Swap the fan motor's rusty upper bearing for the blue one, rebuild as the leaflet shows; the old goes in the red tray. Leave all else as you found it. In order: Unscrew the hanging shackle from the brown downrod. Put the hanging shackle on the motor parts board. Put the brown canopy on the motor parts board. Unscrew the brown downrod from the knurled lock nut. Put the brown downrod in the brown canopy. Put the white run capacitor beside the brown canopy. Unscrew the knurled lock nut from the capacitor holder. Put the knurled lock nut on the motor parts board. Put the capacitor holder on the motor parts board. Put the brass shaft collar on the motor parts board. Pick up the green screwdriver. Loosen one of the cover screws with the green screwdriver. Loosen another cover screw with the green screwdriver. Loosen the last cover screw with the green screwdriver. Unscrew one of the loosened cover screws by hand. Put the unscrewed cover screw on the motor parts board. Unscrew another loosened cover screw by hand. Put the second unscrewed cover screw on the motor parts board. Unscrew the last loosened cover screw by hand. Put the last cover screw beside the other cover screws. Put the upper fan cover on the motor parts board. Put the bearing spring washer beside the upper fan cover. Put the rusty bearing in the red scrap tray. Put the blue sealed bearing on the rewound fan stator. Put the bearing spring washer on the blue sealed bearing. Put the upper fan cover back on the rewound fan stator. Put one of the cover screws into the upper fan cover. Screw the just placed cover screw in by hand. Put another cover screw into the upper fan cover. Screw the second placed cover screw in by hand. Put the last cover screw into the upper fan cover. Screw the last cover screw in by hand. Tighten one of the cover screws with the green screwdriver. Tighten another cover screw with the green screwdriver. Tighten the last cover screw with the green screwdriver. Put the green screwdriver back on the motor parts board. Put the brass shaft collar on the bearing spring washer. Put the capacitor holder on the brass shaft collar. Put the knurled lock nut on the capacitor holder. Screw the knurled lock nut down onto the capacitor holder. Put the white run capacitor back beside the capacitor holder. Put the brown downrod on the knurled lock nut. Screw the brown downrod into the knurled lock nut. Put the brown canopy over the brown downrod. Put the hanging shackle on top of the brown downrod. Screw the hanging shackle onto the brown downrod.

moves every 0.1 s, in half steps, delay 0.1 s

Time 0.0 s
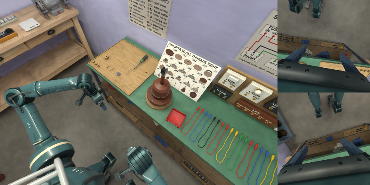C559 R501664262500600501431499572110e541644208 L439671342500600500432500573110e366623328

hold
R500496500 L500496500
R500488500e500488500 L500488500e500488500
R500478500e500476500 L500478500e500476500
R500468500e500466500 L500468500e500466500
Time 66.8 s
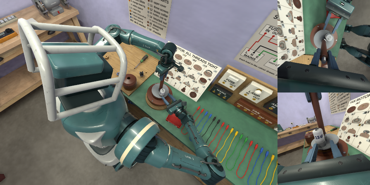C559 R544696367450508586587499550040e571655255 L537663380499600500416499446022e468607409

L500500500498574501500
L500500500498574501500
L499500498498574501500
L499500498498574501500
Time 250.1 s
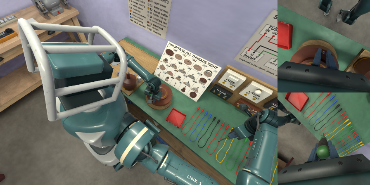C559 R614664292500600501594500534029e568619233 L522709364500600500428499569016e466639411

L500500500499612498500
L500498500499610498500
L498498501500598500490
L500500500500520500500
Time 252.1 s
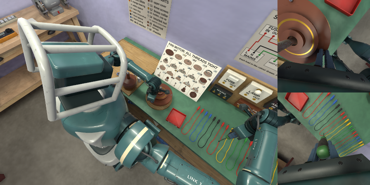C559 R614664292500600501594500534029e568618233 L523709364500600500490500401008e463651410

L496500502501388502500
L496500500501388502500
L497500499501386502500
L497500499501388502500
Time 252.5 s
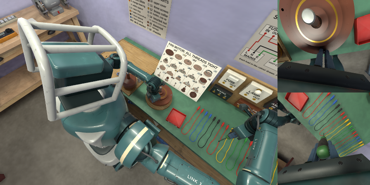C559 R614664292500600501594500534029e568618233 L523709365500600500560500420007e461656408

L497500499501390502500
L497500499501390502500
L497500499500388500500
L499500498500388500500
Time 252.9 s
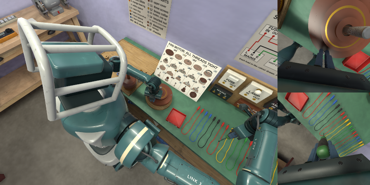C559 R614664292500600501594500534029e568618233 L522709365500600500600500500007e460662406

L499500498500394500500
L499500498498434501500
L499500498498474501500
hold
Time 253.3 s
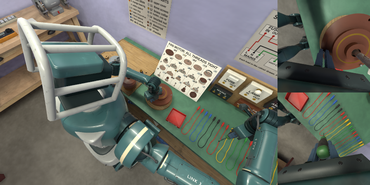C559 R614664292500600501594500534029e568618233 L522709365499600500588501548008e459666403

hold
L500500500500548500509
L500500500500594500500
L500500500500612500500
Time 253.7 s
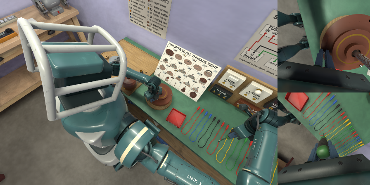C559 R614664292500600501594499534029e568618233 L522709365499600500596501527015e460663405

L500500500500612500500
L500500500500612500500
L501500502500610500500
L501500502498612501500
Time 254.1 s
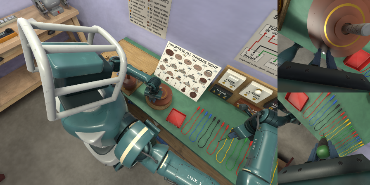C559 R614664292500600501594500534029e568618233 L522709365499600501579501438017e461657408

L500500500498612501500
L500500500499612498500
L500500500499614498500
L500500500500612500500
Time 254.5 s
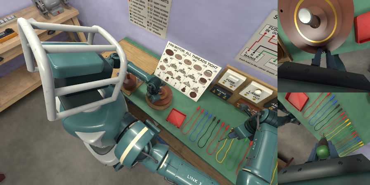C559 R614664292500600501594500534029e568618233 L522709365500600500518500402017e463651410

L500500500500612500500
L500498500500612500500
L500498500497614499500
L499500498498612501500
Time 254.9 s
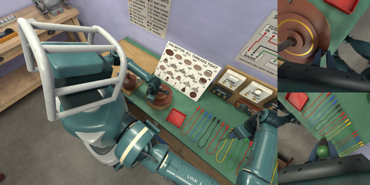C559 R614664292500600501594500534029e568618233 L522709365500600501439500421017e464646411

L500500500500612500500
L500500500500612500500e504486503
L500500500500612500500
L500500500500614500500
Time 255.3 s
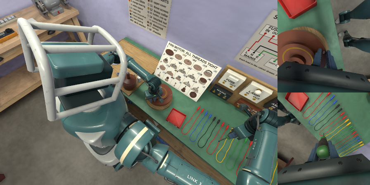C559 R614664292500600501594500534029e568619233 L522709364499600500400499492017e465642411

L500500500497614499500
L500500500498612501500
L500500500500612500500
L500500500500612500500
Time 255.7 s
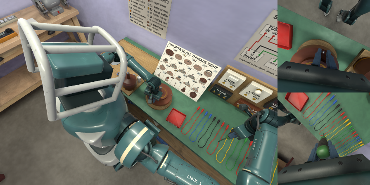C559 R614664292500600501594499534029e568619233 L523709364500600500428500569017e466639411

L500500500500612500500
L500498500500612500500
L500500500500598500490
L500500500500520500500
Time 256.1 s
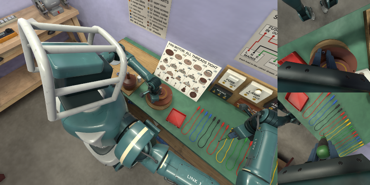C559 R614664292500600501594499534029e568619233 L522709364500600501501499600017e467636411

L500500500500436500500
L500500500500396500500
L500500500500388500497
L500500500500386500500
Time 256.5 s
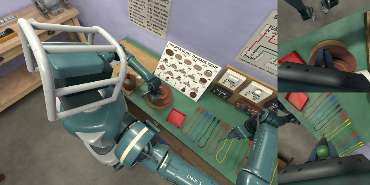C559 R614664292500600501594500534029e568619233 L522709364500600500449500586008e467638411

L500500500500388500500
L498500501500388500500
L498500501500386500500
L498500501500386500500
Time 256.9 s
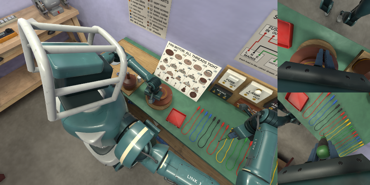C559 R614664292500600501594500534029e568619233 L522709364500600500402500520008e465641411

L498500501501388502500
L498500501501388502500
L498500501500388500500
L498500501500386500500
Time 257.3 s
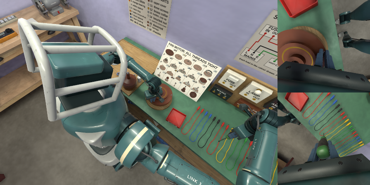C559 R614664292500600501594500534029e568619233 L522709364500600500414500450008e464645411

L498500501501388502500
L498500501501386502500
L498500501501388502500e492528493
L498500501500390500500
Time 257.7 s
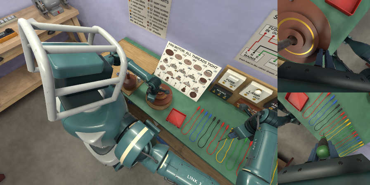C559 R614664292500600501594500534029e568619233 L522709364499600500490500400008e463650410

L498500501500388500500
L498500501501388502500
L498500501501386502500
L500500500501386502500
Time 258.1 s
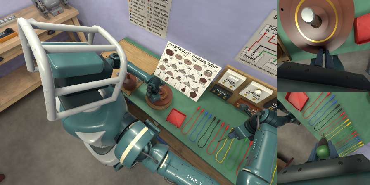C559 R614664292500600501594500534029e568618233 L522709365499600500559500419008e461656408

L500500500500388500500
L500500500500386500500
L500500500501390502500
L500500500501388502500
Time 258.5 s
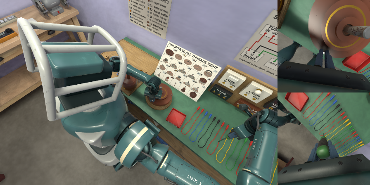C559 R614664292500600501594500534029e568618233 L522709365499600500599501490008e460662406

L500500500500396500500
L500498500500434500500
L500496500500474500500
L500496500
